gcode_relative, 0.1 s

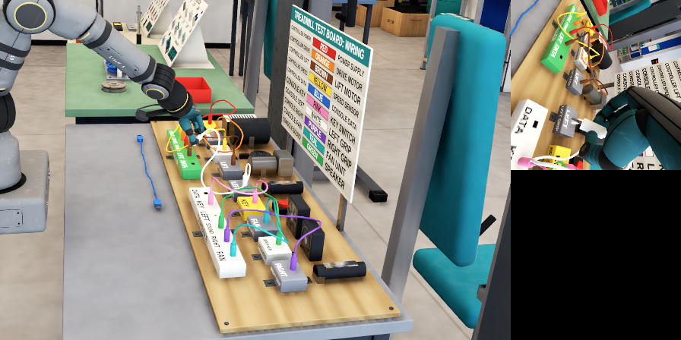R 526 79 986, 38 -14 -92, 47 88 6, 1, tips 15 29 90, 16 47 91, 6 38 52. Base. Camera 242 -1388 1542, 26 89 -38, 97 -25 7

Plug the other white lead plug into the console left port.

G91 G1 X-11.6 Y-15.7 Z1.8 A-2.6 B-4.2 C0.2 S0.0
M100 (index) 0.0 -1.1 -0.6
